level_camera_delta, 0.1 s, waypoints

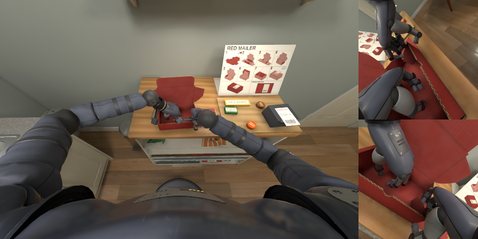R 82 573 353, 0 100 1, -8 -1 100, 31, tips 16 15 108, 16 79 109, 6 43 74, -10 40 66, -21 39 60. L -45 595 393, -11 98 16, -99 -10 -9, 24, tips 15 -26 125, 23 -64 125, 7 -67 125, -10 -41 65, -22 -39 60. Base. Head 0 57. Camera 1495, 0 84 55, 100 0 0

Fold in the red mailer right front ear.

R496504501499500500487t502511499i500500499m500500501r500500500l500501500 L498516500499500503514t500500500i504470502r500500500l500500500 B500500500
